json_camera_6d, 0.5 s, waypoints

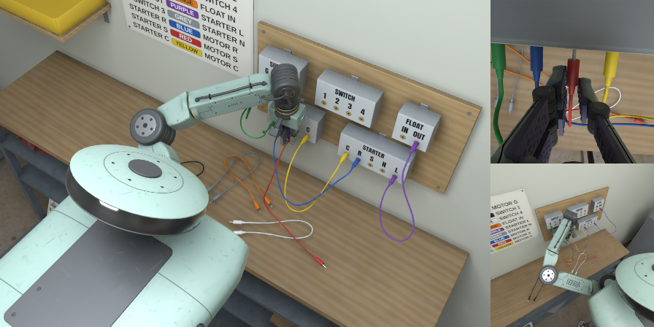R 124 -73 1556, 11 51 86, 87 37 -33, 11. Base. Camera 1410, -1 -64 -77
{"arm": {"position": [0.124, -0.073, 1.556], "rotation": [0.487, -0.777, 0.399, 0.867, 0.375, -0.330], "gripper": 0.011}, "base": [0.000, 0.000, 0.000]}

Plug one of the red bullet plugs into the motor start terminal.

{"arm": {"position": [0.131, -0.081, 1.563], "rotation": [0.487, -0.778, 0.396, 0.866, 0.375, -0.330], "gripper": 0.000}, "base": [0.000, 0.000, 0.000]}
